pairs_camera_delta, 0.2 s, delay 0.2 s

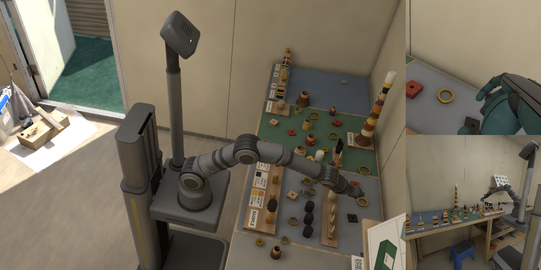R 574 234 1483, 12 39 91, 95 23 -22, 28, tips 13 11 91, 13 68 91, 6 36 62. Base. Camera 1318, 1 -71 -70

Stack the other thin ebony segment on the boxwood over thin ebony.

position x=+40 y=+87 z=+10 rotation rx=-1.1 ry=-12.6 rz=-12.4 grip=-1 thumb thumb_x=+0 thumb_y=+0 thumb_z=+0 index index_x=+0 index_y=+0 index_z=+0 middle middle_x=+0 middle_y=+1 middle_z=-1 | base forward=+0 left=+0 turn_left=+0.0
